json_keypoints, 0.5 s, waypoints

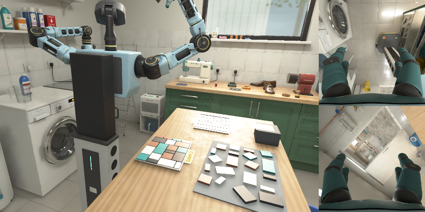R -42 -319 703, -95 3 -32, 21 -70 -68, 112, tips 19 -66 131, 19 66 131, -19 66 131, -19 -66 131. L 300 350 331, -1 1 -100, 0 -100 -1, 112, tips 19 66 131, 19 -66 131, -19 -66 131, -19 66 131. Base. Camera -866 -651 522, 88 34 -32, 37 -93 3
{"right": {"points": [71.8, -322.5, 740.9, -55.6, -273.1, 748.1, -28.4, -365.2, 658.0], "thumb": [18.6, -66.1, 131.1], "index": [18.6, 65.9, 131.1], "middle": [-18.6, 66.0, 131.1], "ring": [-18.6, -66.1, 131.1]}, "left": {"points": [301.1, 349.3, 451.2, 300.0, 284.4, 330.7, 299.6, 416.1, 331.7], "thumb": [18.6, 66.1, 131.0], "index": [18.6, -66.1, 131.1], "middle": [-18.6, -66.1, 131.1], "ring": [-18.6, 66.1, 131.0]}, "base": [0.0, 0.0, 0.000]}

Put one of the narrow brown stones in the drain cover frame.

{"right": {"points": [-0.8, -471.2, 715.6, -134.9, -498.0, 710.0, -72.2, -465.2, 599.0], "thumb": [18.6, -65.8, 131.2], "index": [18.6, 65.7, 131.2], "middle": [-18.6, 65.7, 131.2], "ring": [-18.6, -65.7, 131.2]}, "left": {"points": [300.4, 348.9, 451.6, 299.7, 283.9, 331.2, 299.0, 415.6, 332.1]}, "base": [0.0, 0.1, 0.000]}
